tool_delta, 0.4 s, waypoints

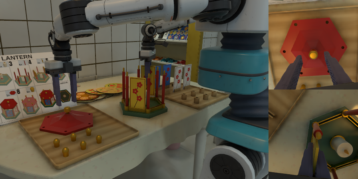R 73 274 1074, 1 100 0, -32 0 -95, 3. L -271 289 814, 0 100 0, 70 0 72, 56. Base. Camera 391, 0 28 96, 100 -1 0

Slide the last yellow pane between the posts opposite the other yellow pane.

R498500508500499500497 B500500500
